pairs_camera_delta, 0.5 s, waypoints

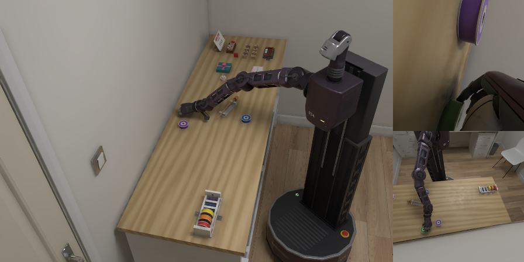R -74 -119 2298, -26 -8 96, -93 28 -22, 34, tips 13 7 105, 13 70 106, 6 36 62, -8 34 55, -18 33 50. Base. Camera 2271, -7 -74 -67

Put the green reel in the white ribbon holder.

position x=-1 y=-14 z=-25 rotation rx=-2.3 ry=+0.5 rz=+0.4 grip=-17 thumb thumb_x=+1 thumb_y=+17 thumb_z=-2 index index_x=+1 index_y=-17 index_z=-2 middle middle_x=+0 middle_y=+0 middle_z=-5 ring ring_x=+0 ring_y=+0 ring_z=-4 little little_x=+0 little_y=+0 little_z=-4 | base forward=+0 left=+0 turn_left=+0.0
